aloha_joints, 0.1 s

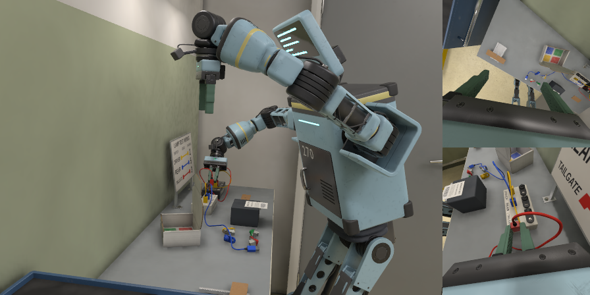R joints 99 89 -113 91 -32 55 -103, 385 -457 108, 25 71 -66, 94 -33 0, 17. L joints 132 29 -84 65 -77 116 -140, 538 234 486, 0 0 -100, 0 -100 0, 110. Torso joints 480. Base. Camera 688 1216 542, -20 -97 -16, -98 19 5
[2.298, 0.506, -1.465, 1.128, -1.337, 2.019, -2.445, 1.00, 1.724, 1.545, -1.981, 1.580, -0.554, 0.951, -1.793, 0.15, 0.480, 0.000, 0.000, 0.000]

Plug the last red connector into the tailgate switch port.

[2.298, 0.506, -1.464, 1.128, -1.337, 2.019, -2.444, 1.00, 1.722, 1.550, -1.980, 1.599, -0.561, 0.939, -1.785, 0.00, 0.480, 0.000, 0.000, 0.000]
